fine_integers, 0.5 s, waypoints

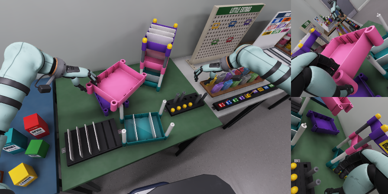R 540 -239 988, 0 0 -100, 64 76 0, 31, tips 13 17 105, 18 61 105, 3 61 105. L 544 268 1013, 2 -15 -99, -31 94 -15, 19, tips 17 -27 104, 20 -61 106, 4 -55 102. Base. Camera 154 175 1437, 58 -22 -79, -22 -97 11
53972,-23902,98820,10772,29499,-53,3089,1307,1745,10460,1797,6108,10542,314,6080,10495,54361,26842,101305,4917,-30886,2368,1890,1722,-2664,10437,1968,-6144,10608,442,-5484,10227,0,0,0

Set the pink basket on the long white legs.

53951,-23943,98818,10771,29501,-42,3039,1291,1759,10460,1811,6141,10547,315,6073,10498,51900,18269,103649,-2806,-30560,2670,373,1778,-5266,9298,1820,-4499,10178,428,-4197,9582,-13,3,0
